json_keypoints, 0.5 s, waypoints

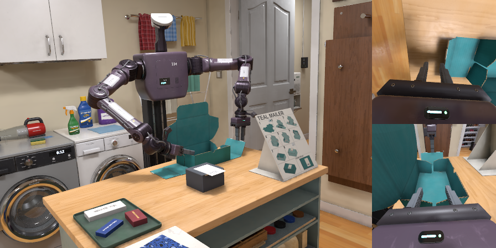R 455 -96 927, -7 94 -34, 99 9 5, 58. L 423 264 924, 0 -7 -100, 9 -99 7, 29. Base. Camera 1740 -859 1366, -84 50 -20, 52 85 -5
{"right": {"points": [462.6, -209.1, 967.6, 416.0, -99.8, 925.2, 493.3, -92.9, 929.3]}, "left": {"points": [422.5, 272.7, 1043.2, 425.2, 239.7, 925.3, 420.8, 288.2, 921.7]}, "base": [0.0, 0.0, 0.000]}

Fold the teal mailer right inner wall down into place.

{"right": {"points": [458.9, -206.1, 955.7, 413.3, -96.6, 912.5, 491.0, -90.5, 916.8]}, "left": {"points": [423.9, 271.9, 1038.6, 427.5, 217.1, 924.6, 420.8, 296.3, 914.5]}, "base": [0.0, -0.1, 0.000]}
